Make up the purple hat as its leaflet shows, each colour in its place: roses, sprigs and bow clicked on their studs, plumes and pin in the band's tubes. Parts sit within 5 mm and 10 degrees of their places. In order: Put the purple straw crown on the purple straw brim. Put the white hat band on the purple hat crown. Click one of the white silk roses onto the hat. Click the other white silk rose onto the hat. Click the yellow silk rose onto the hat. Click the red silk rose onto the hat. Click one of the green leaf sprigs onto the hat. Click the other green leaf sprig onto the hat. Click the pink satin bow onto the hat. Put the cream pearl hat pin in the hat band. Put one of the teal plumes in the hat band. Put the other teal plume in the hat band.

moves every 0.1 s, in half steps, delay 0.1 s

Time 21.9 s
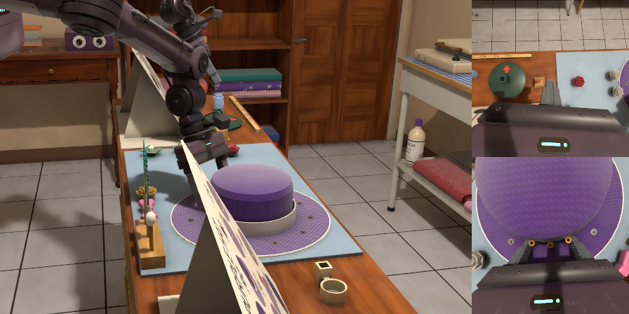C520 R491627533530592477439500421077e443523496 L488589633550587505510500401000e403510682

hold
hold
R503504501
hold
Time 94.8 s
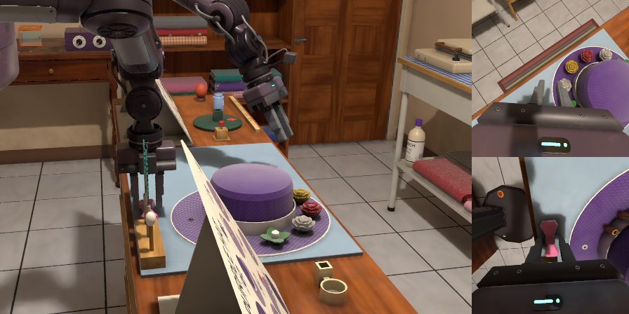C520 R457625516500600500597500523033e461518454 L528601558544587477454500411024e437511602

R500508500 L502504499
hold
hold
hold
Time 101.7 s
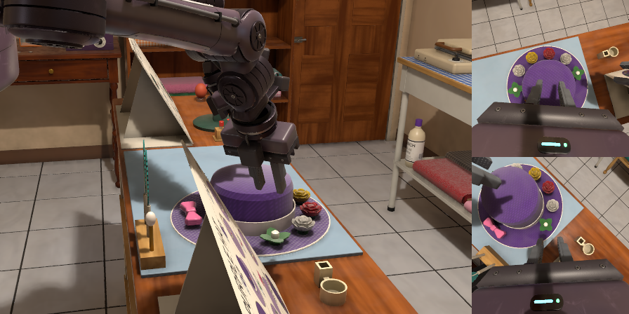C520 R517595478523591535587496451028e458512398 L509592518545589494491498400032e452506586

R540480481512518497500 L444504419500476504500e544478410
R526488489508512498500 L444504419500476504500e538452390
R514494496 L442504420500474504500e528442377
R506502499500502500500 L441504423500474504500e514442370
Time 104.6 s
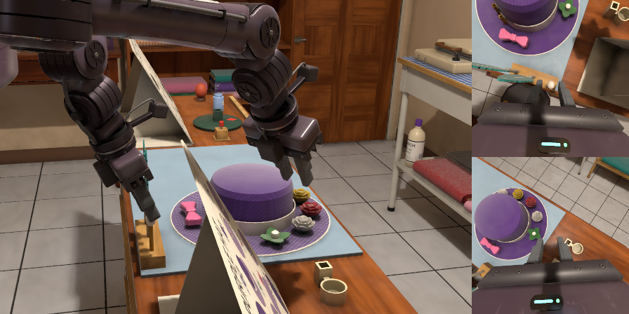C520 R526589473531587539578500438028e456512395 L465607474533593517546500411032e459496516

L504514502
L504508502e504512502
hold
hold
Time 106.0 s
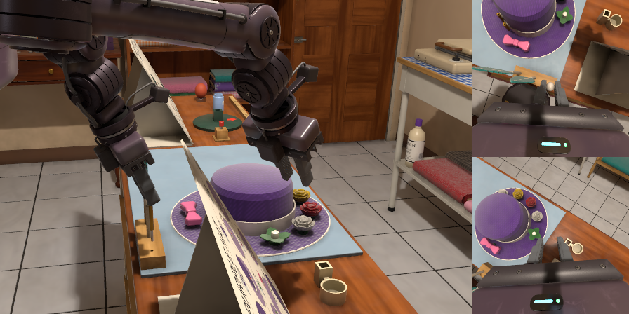C520 R526589473531587539578500438028e456512395 L467599474534593516543500410016e460493520

L534476503500532500500
L535478507498536501500
L533480512498536501500
L531482521500534500500e493468546
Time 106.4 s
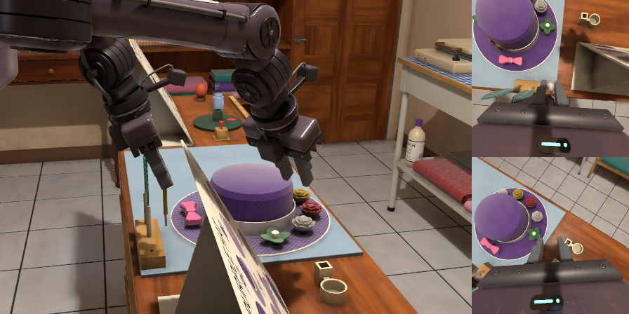C520 R526589473531587539578500438028e456512395 L473592474537593508521500402016e460487529

L529484529500534500500e491468555
L526488543500534500500e492474571
L523492556500534500500e490480583
L518498576498534501500e482480600
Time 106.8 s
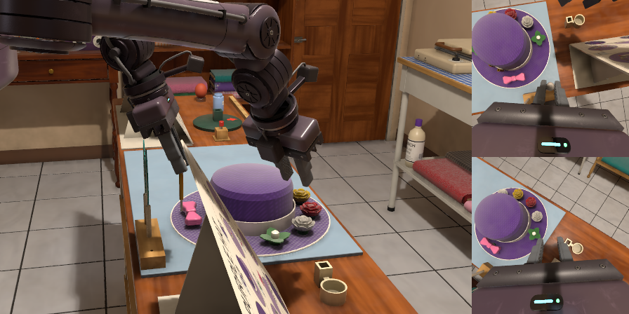C520 R526589473531587539578500438028e456512395 L479588480538593498494500400016e459481542

L513502590498532501500
L505506597500528500500e467506626
L505510600500526500500e457528634
L505512600500526500500e444550639
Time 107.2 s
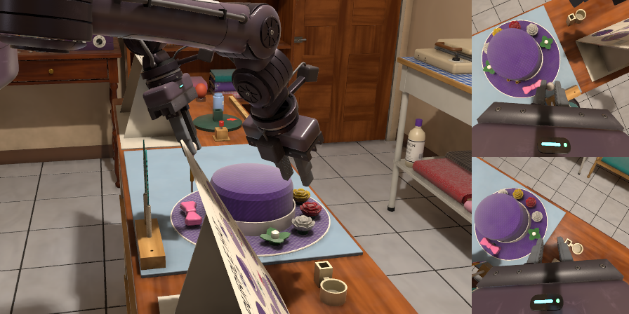C520 R526589473531587539578500438028e456512395 L482587499536593489470500405016e454480567

L507514599500524500500e430568639
L513518598501522502500e421582623
L522524594501520502500e416576600
L534534582500512500500e435554563
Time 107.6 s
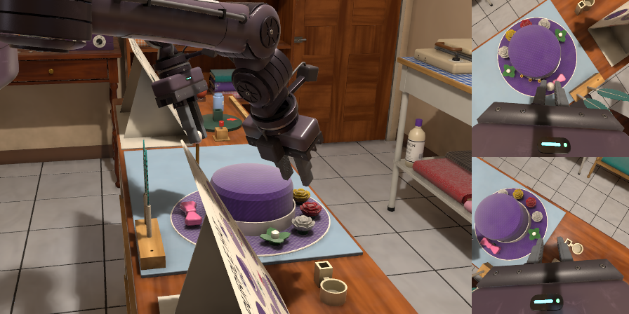C520 R526589473531587539578500438028e456512394 L483590521533593482453500412016e440495597

L541542559e467536530
L529544532e484534517
L514536512502500499500
L505520504
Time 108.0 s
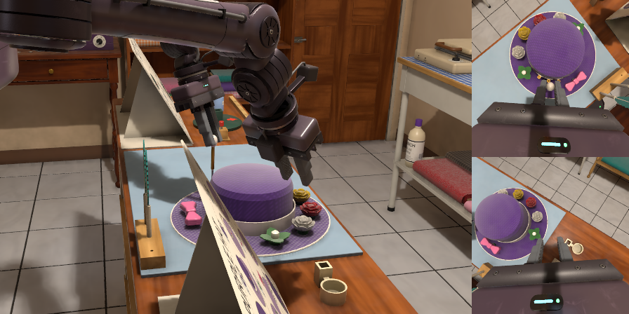C520 R526589474531587539578500438028e456512394 L490597534532593480448500414016e432505605

L503508501
hold
hold
hold
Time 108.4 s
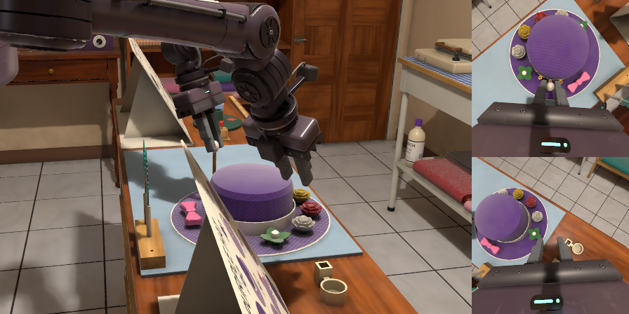C520 R526589473531587539578500438028e456512394 L490600535532593481448500414016e433506605

hold
hold
L502504499
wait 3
L503510498
L505518497
L505520497
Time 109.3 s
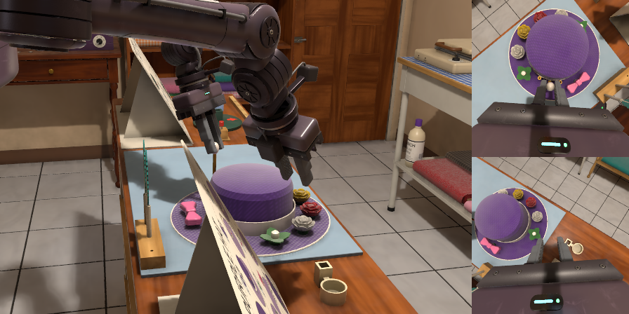C520 R526589473531587539578500438028e456512394 L491601534532593481448500414016e433506605

L504518500
L503516501
L501518502
hold
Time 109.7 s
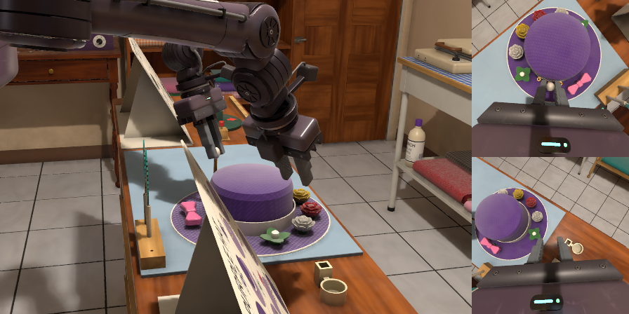C520 R526589473531587539578500438028e456512394 L491603534533592481448501414016e435507604

hold
L500508504
L499496503
L499488503
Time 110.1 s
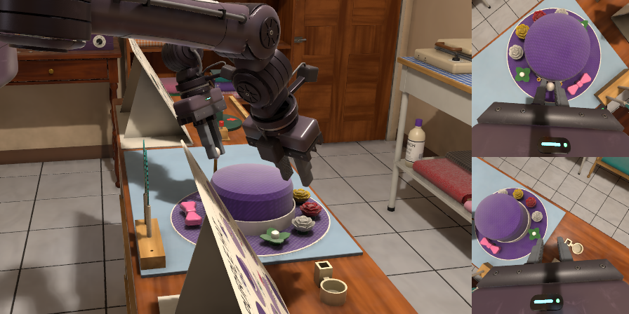C520 R526589473531587539578500438028e456512395 L491603534533593481448500414016e434507604

L501482502
L503488501
R503502501
hold
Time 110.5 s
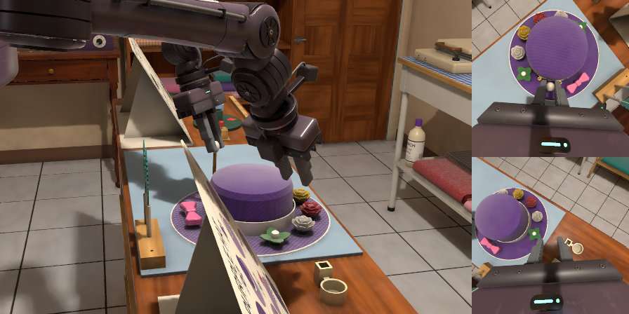C520 R526589473531587539578500438028e456512394 L491600534533593481448501414016e433506605

hold
L503512501
L503520498
L503522498
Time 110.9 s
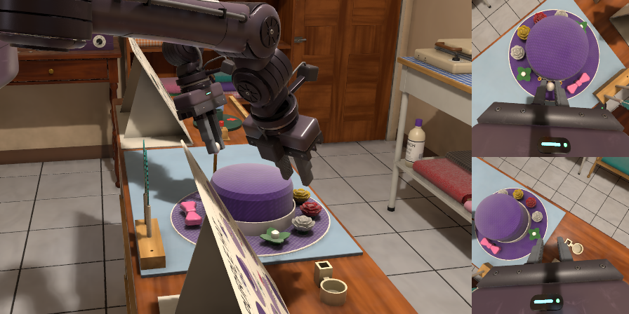C520 R526589474531587539578500438028e456512395 L491601534532593481448500414016e434506604

L503520501
L503518501
L503516501
hold
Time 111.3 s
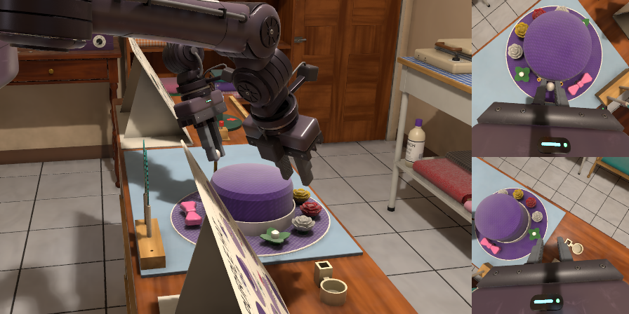C520 R526589474531587539578500438028e456511395 L491604534532593481448500414016e435508604

hold
hold
L501512502
L501520502
L503520501
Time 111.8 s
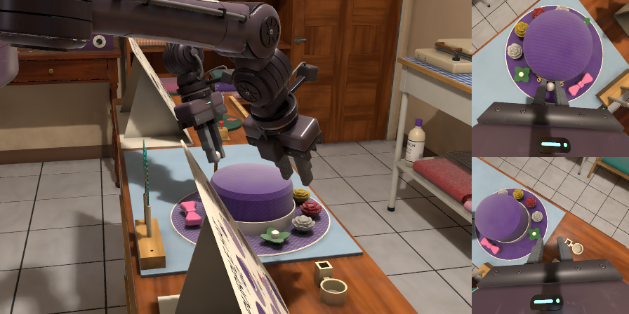C520 R526589473531587539578500438028e456511394 L491606534532593481448501414016e435509604

L503514501500500500510
L502508499500502500509
L502506499
L503506501
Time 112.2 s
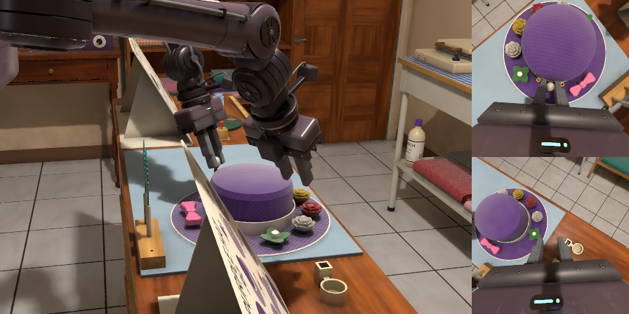C520 R526589473531587539578500438028e456512394 L491608534532593481448500415016e436510603

hold
hold
hold
hold
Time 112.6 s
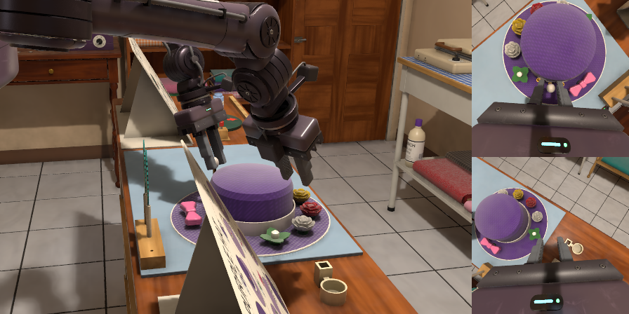C520 R526589474531587539578500438028e456512394 L491609534532593481448500415025e436510603

hold
L501486502
L497470502
L486464497497506499500e471482518
